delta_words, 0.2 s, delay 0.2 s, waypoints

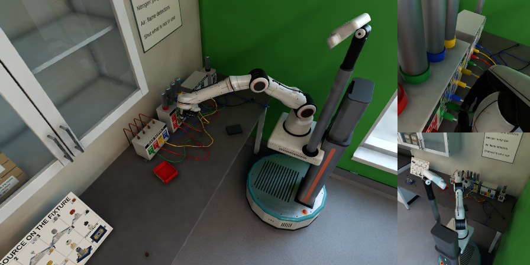R -181 1108 1172, -35 93 6, 51 14 85, 0, tips 25 55 154, 26 78 156, 9 61 104, -14 57 93, -30 55 84. Base. Camera 2049, -5 73 68, 100 7 0

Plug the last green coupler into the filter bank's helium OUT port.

R left 7 away 3 open 1t505532478i507468476m500500493r500500493l501502494 B500500500
